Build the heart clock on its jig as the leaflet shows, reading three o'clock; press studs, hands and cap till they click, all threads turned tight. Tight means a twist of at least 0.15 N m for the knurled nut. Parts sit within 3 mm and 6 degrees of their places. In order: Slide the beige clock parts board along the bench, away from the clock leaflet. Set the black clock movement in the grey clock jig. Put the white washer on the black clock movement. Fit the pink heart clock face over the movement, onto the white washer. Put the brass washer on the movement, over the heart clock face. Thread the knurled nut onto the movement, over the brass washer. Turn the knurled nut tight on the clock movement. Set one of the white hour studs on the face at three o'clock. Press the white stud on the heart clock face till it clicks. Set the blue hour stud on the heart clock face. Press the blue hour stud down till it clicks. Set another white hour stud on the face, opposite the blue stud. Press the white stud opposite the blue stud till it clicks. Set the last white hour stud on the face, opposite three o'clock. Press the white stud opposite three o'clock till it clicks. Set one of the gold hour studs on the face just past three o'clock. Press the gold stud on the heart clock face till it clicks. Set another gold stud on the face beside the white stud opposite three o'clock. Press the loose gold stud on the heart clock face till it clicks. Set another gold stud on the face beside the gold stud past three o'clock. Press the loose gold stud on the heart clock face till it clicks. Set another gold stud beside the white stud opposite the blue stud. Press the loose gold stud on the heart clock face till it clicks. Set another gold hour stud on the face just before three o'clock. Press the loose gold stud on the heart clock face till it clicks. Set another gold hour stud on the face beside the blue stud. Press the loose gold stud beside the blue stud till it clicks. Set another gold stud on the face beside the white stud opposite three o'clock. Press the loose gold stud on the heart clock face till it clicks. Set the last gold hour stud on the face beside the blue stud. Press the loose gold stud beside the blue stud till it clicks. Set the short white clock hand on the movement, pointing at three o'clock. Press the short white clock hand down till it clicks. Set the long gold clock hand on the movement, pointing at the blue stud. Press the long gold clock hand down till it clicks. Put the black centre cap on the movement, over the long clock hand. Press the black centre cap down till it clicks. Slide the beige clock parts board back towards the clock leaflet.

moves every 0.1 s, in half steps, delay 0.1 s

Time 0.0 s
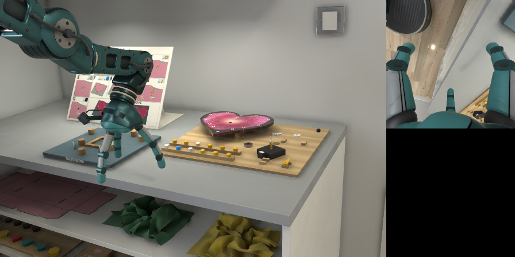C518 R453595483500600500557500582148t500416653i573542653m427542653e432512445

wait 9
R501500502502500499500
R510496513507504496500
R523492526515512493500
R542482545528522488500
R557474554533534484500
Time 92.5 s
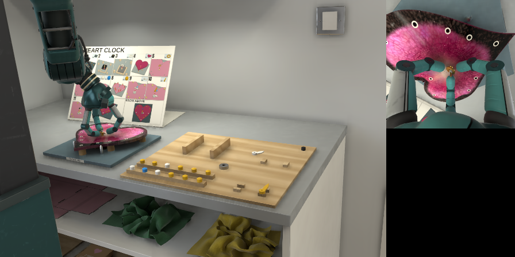C518 R421599556500600500400500506027t500478636i519511636m481511636e421531494

R500486500
R500486500
R503488501
hold
hold
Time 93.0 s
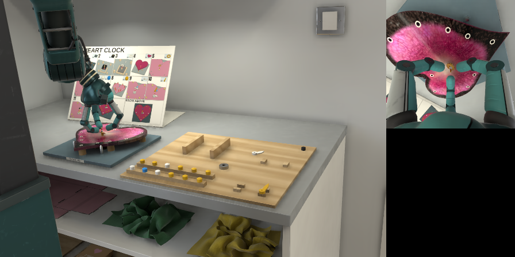C518 R421596556500600500400500506027t500478636i519511636m481511636e422532494

hold
Rt500505500i496498500m504498500
hold
Rt500505500i496498500m504497500
Rt500504500i496498500m504497500
Rt500504500i496498500m504498500
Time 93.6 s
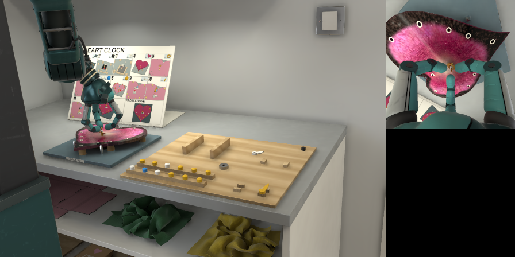C518 R422596556500600500400500506018t500483636i515509636m485509636e422532494

Rt500500499i499499499m501499499
Rt500502498i496498497m504498497
Rt500499500i499500500m501500500
Rt500502500i497498499m503498499
Rt500502499i497498499m503498499
Rt500503499m503498498
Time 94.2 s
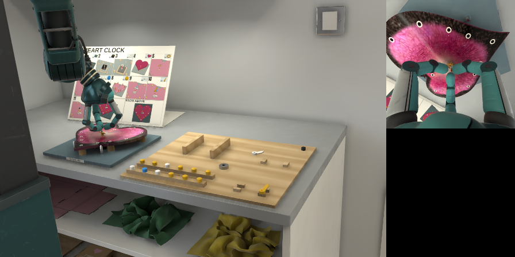C518 R422596556500600500400500506009t500486636i510506635m490506635e422532494

Rt500499501i501501501m499501501
R500502500t500499502i502501502
R500504500i503501502
R500504500m499501501
R499504498
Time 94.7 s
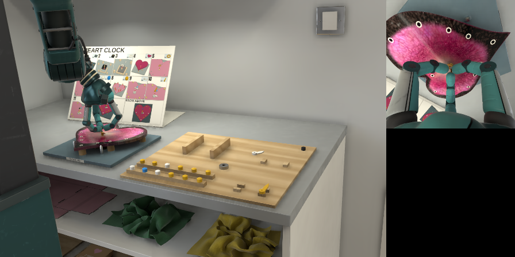C518 R422597556500600500400500506009t500487637i511506636m490506636e422532494

hold
R499504498
R499504498
R499504498
R499502498
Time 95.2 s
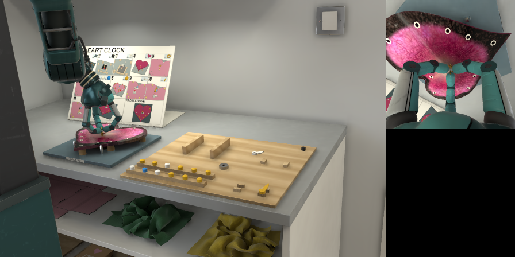C518 R421598556500600500400500506009t500487637i511507636m489506636e422532494

hold
hold
R500500500
hold
hold
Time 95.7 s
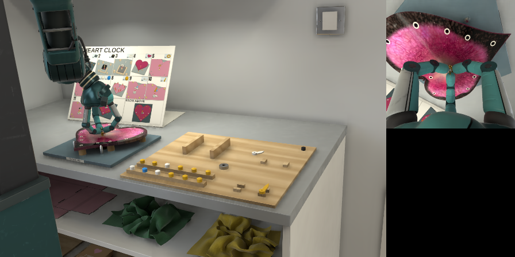C518 R421598556500600500400500506009t500487637i511507636m489506636e422532494

hold
hold
hold
hold
hold
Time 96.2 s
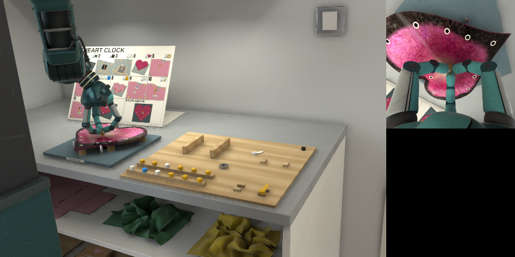C518 R421598556500600500400500506009t500487637i511507636m489506636e422532494

hold
hold
hold
hold
hold
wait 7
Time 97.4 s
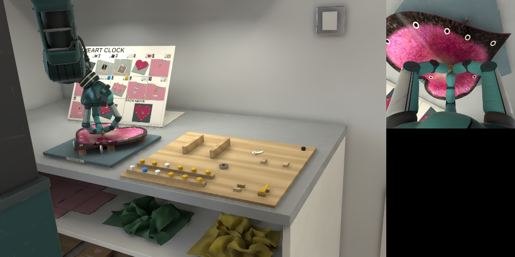C518 R421598556500600500400500506009t500487637i511507636m489506636e422532494

hold
hold
hold
hold
hold
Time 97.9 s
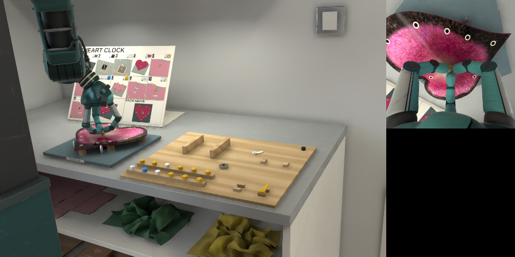C518 R421598556500600500400500506009t500487637i511507636m489506636e422532494

hold
hold
hold
hold
hold
hold
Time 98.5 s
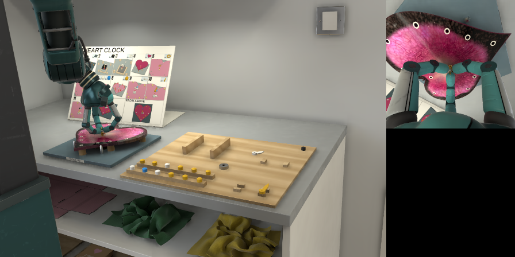C518 R421598556500600500400500506009t500487637i511507636m489506636e422532494

hold
hold
hold
hold
hold
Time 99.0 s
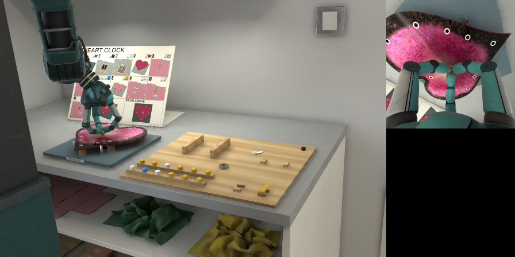C518 R421598556500600500400500506009t500487637i511507636m489506636e422532494

hold
hold
hold
hold
hold
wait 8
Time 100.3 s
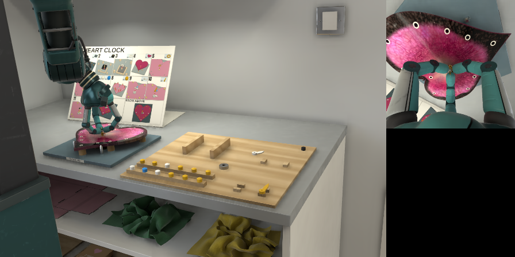C518 R421598556500600500400500506009t500487637i511507636m489506636e422532494

hold
hold
hold
hold
hold
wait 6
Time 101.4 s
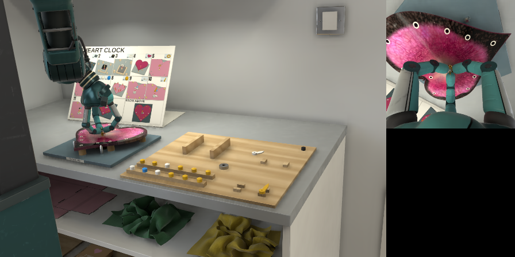C518 R421598556500600500400500506009t500487637i511507636m489506636e422532494

hold
hold
hold
hold
hold
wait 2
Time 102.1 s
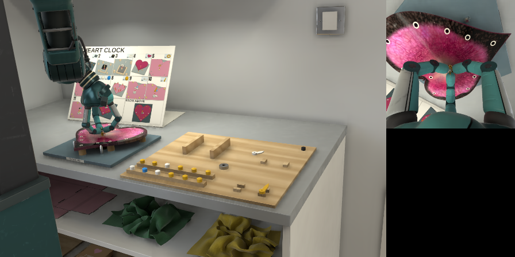C518 R421598556500600500400500506009t500487637i511507636m489506636e422532494

hold
hold
hold
hold
hold
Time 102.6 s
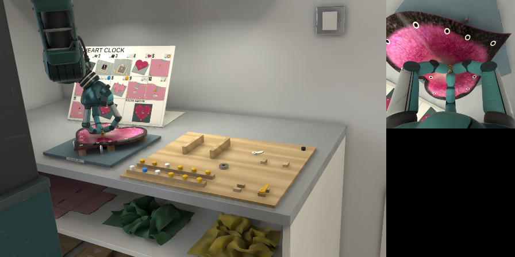C518 R421598556500600500400500506009t500487637i511507636m489506636e422532494

hold
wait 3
R500496500
R500494500
R500492500
R501492502
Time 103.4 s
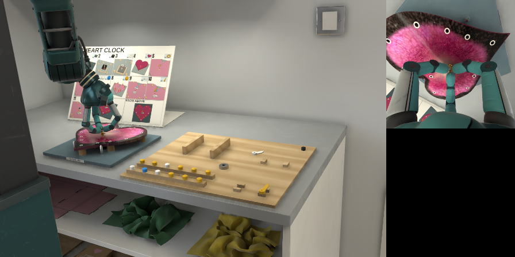C518 R421597556500600500400500506009t500487637i511507636m489506636e422532494

R502496503
R503500505
R502504503
R501504502
R500504500
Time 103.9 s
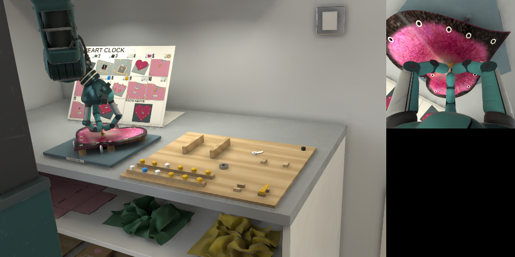C518 R422596556500600500400500506009t500487637i511507636m489506636e422531494

hold
R499502498
R499502498
R500504496
hold
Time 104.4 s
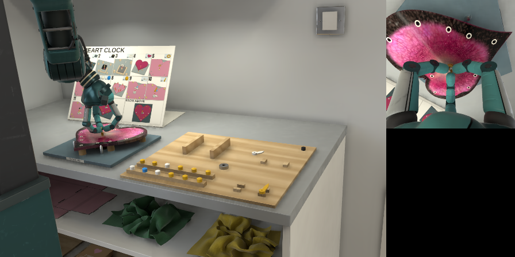C518 R421597556500600500400500506009t500487637i511507636m489506636e422531494

R499502498
R499504498
R500504500
R500506500i500500501
hold
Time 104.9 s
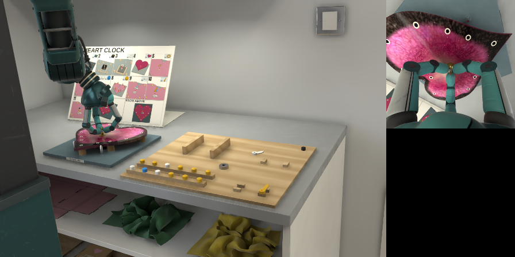C518 R421598556500600500400500506009t500487637i511507636m489506636e422532494

hold
hold
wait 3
R500486500t500495500i505503500m495503501
R503470498t500489500i509505500m490506501
R520464487500498500500t500488500i511506499m489506500
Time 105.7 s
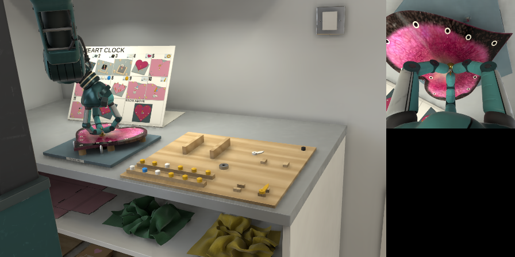C518 R421597556500600500400500506011t500486637i512507637m488507636e422532494

R541466472500496500500
R574476452498494501500
R600484438498490501500i502501500m498501500
R612488430500488500500
R611492428499488498500
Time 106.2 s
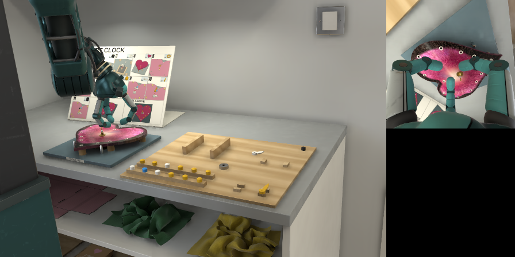C518 R437590546499600500400499501036t500474637i523513636m478513636e430541482

R611498428499486498500
R609500430500486500500
R611504428499486498500
R612508430501484497500
R612512430501484497500
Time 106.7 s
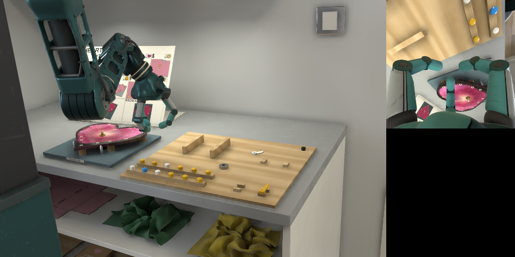C518 R467589526499600500401499488036t500474637i523513636m477513636e440548462

R611516428499484498500
R609522430500484500500
R607530433502484499500
R602542437501486497500
R590552444499488498500
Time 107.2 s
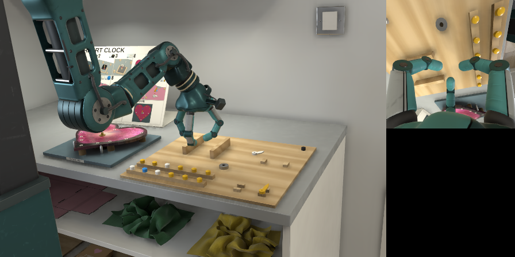C518 R495593509499600500403499474036t500474637i523513636m477513636e443550450

R561554462499492498500
R529550482
R508538495499498498500
R501522502
R501510502
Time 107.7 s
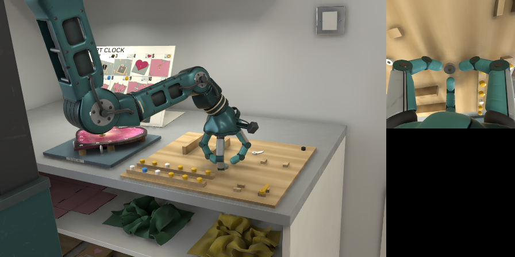C518 R512607498499600500406499467036t500474637i523513636m477513636e445550449

R500506500
hold
hold
hold
hold
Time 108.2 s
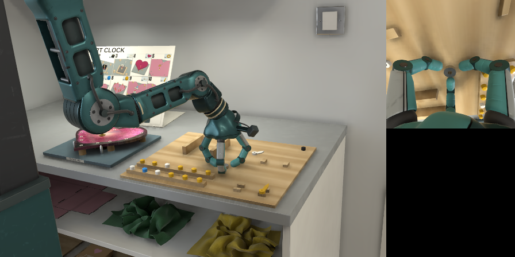C518 R512609498500600499406500467036t500474637i523513636m477513636e445550449

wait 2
R499500503t500506500i496498501m504498500
R499500506
Ri496498500m504498500
Rt500503500i495497500m504498500
Rt500503500i495497500m504498500
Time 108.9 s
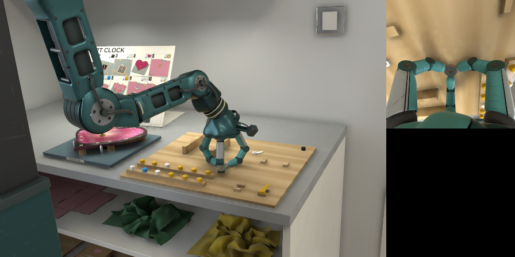C518 R512609499500600499406500467027t500480637i519511637m481511636e445550450

Rt500503500m504498500
Rt500499500i499500500m504497500
Rt500501498i496498497m503498498
R501500502t500505496i492495494m507496495
R501492502
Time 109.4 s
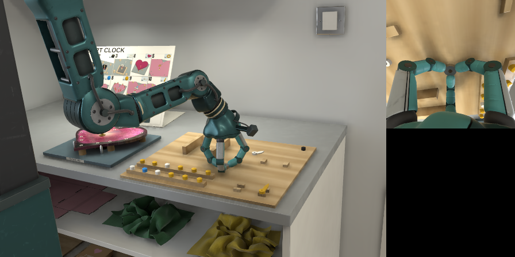C518 R512609499500600499406500467021t500480636i516509637m485509637e445550450

R500480500
R500466500i494496496m505497496
R500450500i494496496
R500434500i494496496
R500428500
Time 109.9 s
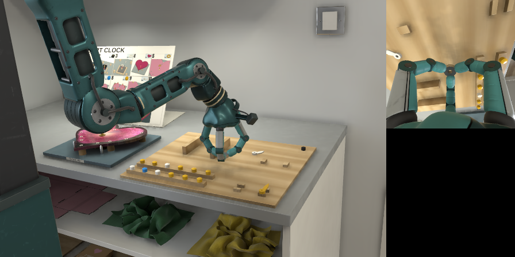C518 R512600499500600500406500467019t500481636i515509636m485509636e446550450

R500442500i493495495m506496496
R500464500t500505497i492495495m507496496
R500484500t500506497i492494495m507495495
hold
Ri492494494m507495495
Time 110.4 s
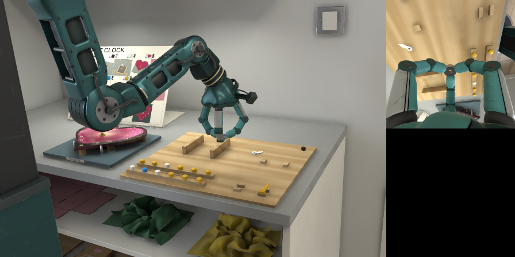C518 R512589499500600500406500467019t500481636i515509636m485509636e447549451

R500500500
hold
R500504500
R500510500e500512500
R500512500i492494494m507495495e500514500
Ri492494494m507495495
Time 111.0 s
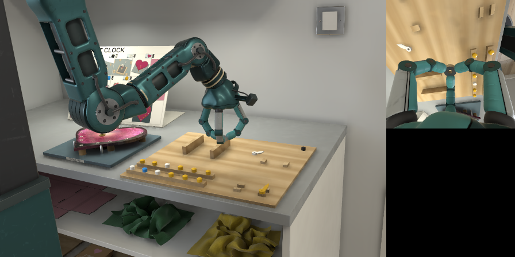C518 R512590499500600499406500467019t500481636i515509636m485509636e447550452

Ri492493493m508494494
Rt500506496i491493493m508494494
Ri491493493m508494494
Ri491493493m508494494
R493498504500498500500i491493493m508494494
R478496514500492500500i491493493m508494494
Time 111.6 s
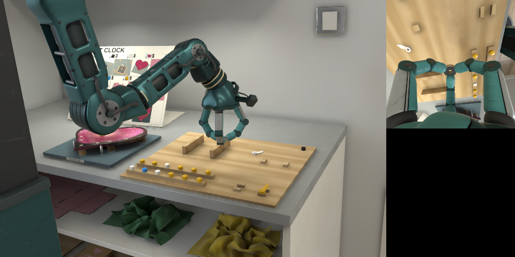C518 R512590499500600500406500467019t500481636i515509636m485509636e447551452

R454490529500482500500i492493493m508494494
R427486545500470500500i492493493m508494494
R407484558500462500500i492493493m508494494
R396482565501458502500i492493493m508494494
R393484567501456502500i492493493m508494494
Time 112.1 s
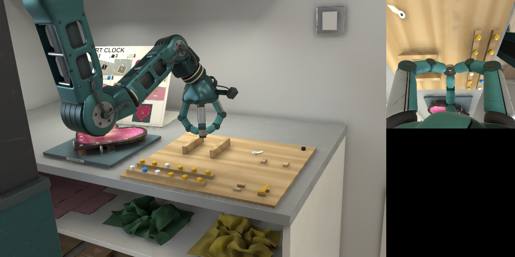C518 R497587508501600499415500447019t500481635i515509636m485509636e443552450

R392486569501454502500i492493494m508494494
R392488569501454502500i492493494m508494494
R392490569501454502500t500506497i492492494m508494494
R391494568501456502500i492492494m508494494
R391498568501456502500i492492494m508494494
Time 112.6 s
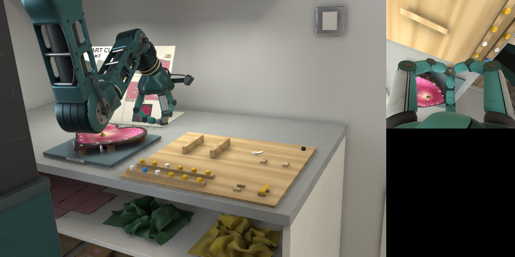C518 R467584527501600500445500417019t500481636i515509636m485509636e440552454

R392502569501460502500i492492493m508493494
R392506572501462502500i492492493m508493494
R392512569499464503500i492492493m508493494
R396518567501468502500i492492493m507493494
R408528560501472502500i492492493m507493494
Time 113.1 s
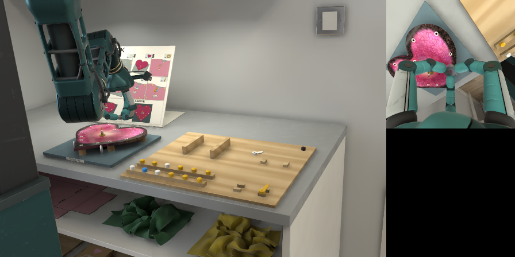C518 R437585546501600499480499402019t500481636i515509636m485509636e435549466

R430538543501480502500i492492493m507493494
R458538526501490502500i492492493m507493494
R484530512i492492493m507493494
R499522503i492492493m507493494
R504518500i492492493m507493494
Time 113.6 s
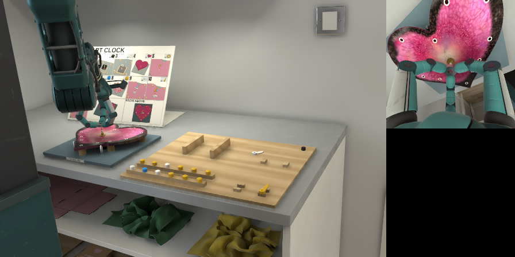C518 R421593556501600499495499400019t500481636i515509636m485509636e431546474

R502514499501500502500i492492493m507493494
R500508500i492492493m507493494
Ri492492493m507493494
Ri492492493m507493494
Ri492492493m507493494
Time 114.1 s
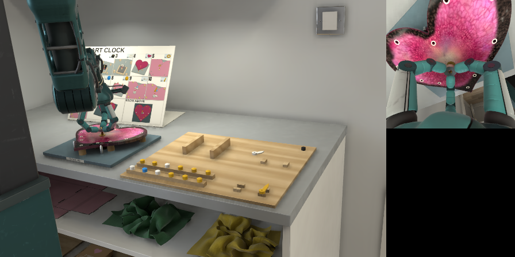C518 R421597556500600500495500400019t500481636i515509636m485509636e431546474

Ri492492493m507493494
Ri492492493m507493494
Ri492492493m507493494
Ri492492493m507493494
Ri492492493m507493494
Ri492492493m507493494
Ri492491493m507493494
Ri492491493m507493494
Ri492491493m507493494
Rt500507496i492491493m507493494
R501502497i492491493m507493494
R502502496i492491493m507493494
R502504499i492491493m507493494
R500506500i492491493m507493494
R500510500i492491493m507493494
R500510500i493491493m507493494
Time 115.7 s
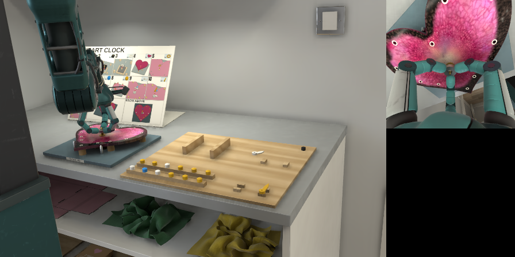C518 R421598555500600500495500400019t500481636i515509636m485509636e431546473

R500506500i493491493m507493494
Ri493491493m507493494
Ri493491493m507493494
Ri493491493m506493494
Ri491490492m508492493
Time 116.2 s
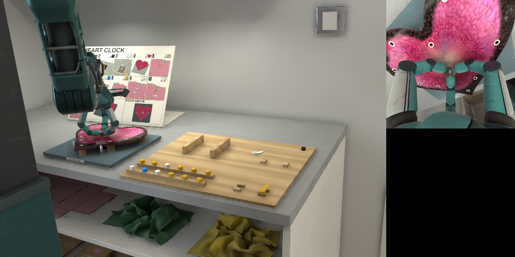C518 R421600555500600500495500400019t500481636i515509636m485509636e431546473

R500498500500502500500t500508495i491490492m508492493
R500498500502504499500i491490492m508492493
R500498500502508499500i491490492m508492493
R500498500500530500500i491490492m508492493
R500500500498570501500i491490492m508492493
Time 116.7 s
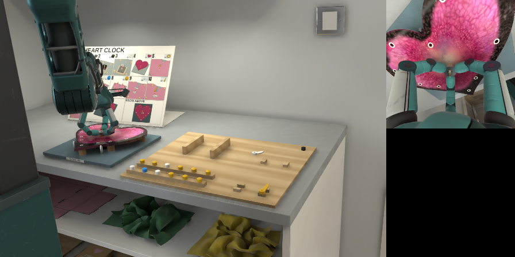C518 R421600555500600500493500400019t500481636i515509636m485509635e431547473

R500500500500598500500i491490492m508492493
R500500500500608500500i491490492m508492493
R500500500500608500500i491490492m508492493
R500500500499608498500i491490492m508492493
R500500500499610498500i491490492m508492493
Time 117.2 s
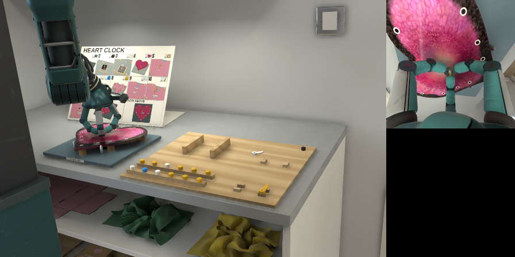C518 R421600555499600500419499441019t500481636i515509636m485509635e425542481

R500500500499610498500i491490492m508492493
R502500499500610500500i491490492m508492493
R502498499500608500500i492490492m508492493
R502498499499608498500i492490492m508491493
R502500499499610498500i492490492m508491493
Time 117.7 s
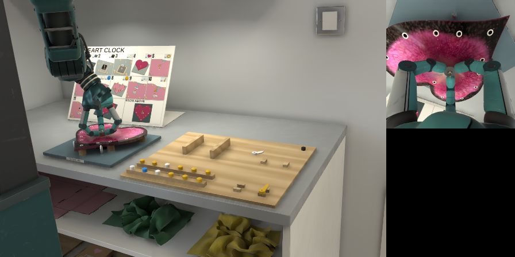C518 R421600556499600500408499539019t500482636i515509636m485509635e421528500

R502498499500610500500i492490492m508491493
R502498499503608501500i492490492m508491493
R502498499503610501500i492490492m508491493
R502498499500608500500i492490492m508491493
R502500499498608501500i492490492m508491493
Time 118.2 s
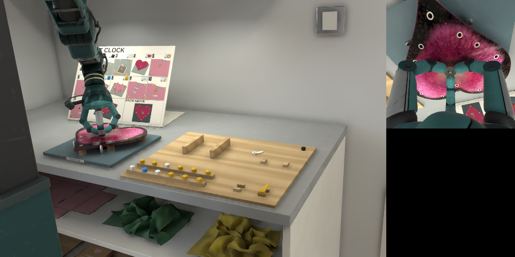C518 R421600556500600501488499599019t500482635i515509636m485509636e427514513

R500500500498610501500i492490492m508491493
R502498499498610501500i492490492m508491493
R502500499500610500500i492490492m508491493
R499500498500608500500i492490492m508491493
R499500498503608501500i492490492m508491493
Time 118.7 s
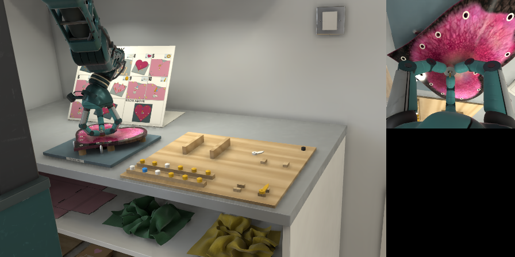C518 R422600556501600499579500561019t500482635i515509636m485509636e436527503

R499500498503608501500i492490492m508491493
R499498498500610500500i492490492m508491493
R500498500500610500500i492489492m508491493
R500500500500608500500i492489492m508491493
R500500500502608499500i492489493m508491493
